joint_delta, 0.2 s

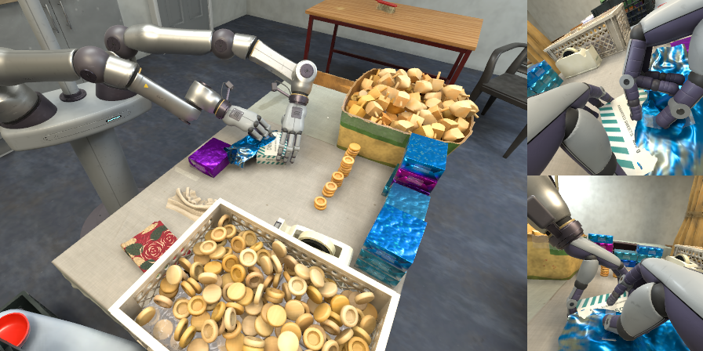R joints -48 92 55 -133 29 166, 549 454 63, 25 58 -78, 94 5 34, 0, tips 17 36 137, 24 67 138, 6 36 99, -11 31 88. L joints 41 67 34 -153 -72 89, 602 489 29, -8 -15 -99, -75 67 -5, 106, tips 17 19 131, 29 -124 132, 6 -121 134, -18 -118 133. Camera 1157 -66 657, -54 46 -70, 62 78 4

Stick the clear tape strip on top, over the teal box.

R501505496497501502501t498499500i500500500m500500500r500500500 L499500498498499502500t499494502i505511504m495505501r500500500
